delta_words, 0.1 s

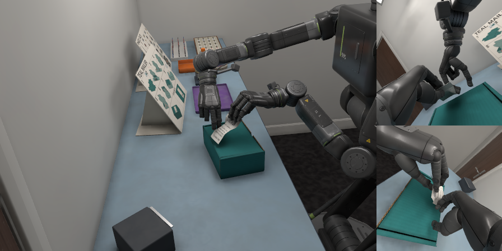R 47 599 1087, 0 100 0, 2 0 -100, 29, tips 15 24 124, 24 69 125, 7 69 125, -10 40 66, -21 39 60. L 106 556 1049, -73 66 -19, 64 75 16, 0, tips 15 -39 124, 21 -50 126, 5 -50 125, -12 -46 121, -27 -49 109. Base. Camera 1617, -4 48 87, 100 8 0

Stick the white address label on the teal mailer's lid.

R right 5 down 7 near 26 tipaway 0t500500500i500500501m500500500r500500500l500500500 L right 14 down 14 away 3 tipaway 0t500487495i499508497m499504498r500500500l500500500 B500500500
